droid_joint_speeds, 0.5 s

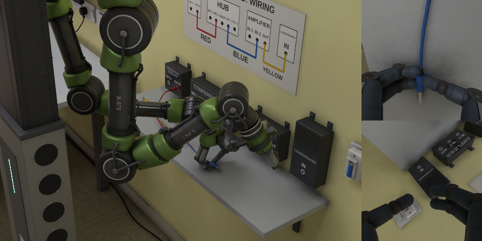R joints 42 -12 142 0 -98 -92, 410 -394 258, 72 22 -66, 23 82 53, 23, tips 0 -21 129, 12 19 131, -12 19 131. L joints -42 6 85 -27 -60 -131, 460 -77 -1, 0 -6 -100, 100 -3 0, 3, tips 0 9 124, 12 -10 130, -12 -12 131. Torso joints 682. Base. Camera -520 -1276 1070, 50 71 -50, 82 -57 1

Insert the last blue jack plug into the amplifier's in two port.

[0.00, 0.00, 0.00, 0.00, 0.00, 0.00, 0.82, 0.000, 0.000, 0.000, 0.000, 0.000, 0.000, 0.000, 0.000, 0.000, 0.00, -0.01, 0.18, 0.04, -0.15, -0.08, 1.00, 0.000, 0.003, 0.004, 0.000, 0.000, 0.000, 0.000, 0.000, 0.000, 0.000, 0.000, 0.000, 0.000]
